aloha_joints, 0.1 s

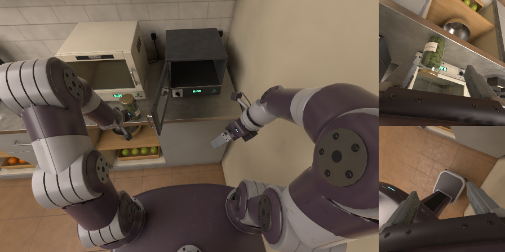R joints 16 -17 15 134 31 54 112, 283 -154 292, 9 41 -91, 55 -78 -29, 94. L joints 10 21 13 126 4 -19 5, 492 273 181, 61 13 -78, -31 95 -8, 94. Torso joints 815. Camera 13 -5 780, 56 -5 -82, -8 -100 0
[0.181, 0.370, 0.229, 2.200, 0.063, -0.338, 0.092, 1.00, 0.273, -0.294, 0.266, 2.331, 0.545, 0.934, 1.947, 1.00, 0.815]

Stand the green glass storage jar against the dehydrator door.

[0.179, 0.431, 0.243, 2.140, 0.019, -0.399, 0.011, 1.00, 0.273, -0.293, 0.266, 2.330, 0.545, 0.934, 1.947, 1.00, 0.815]
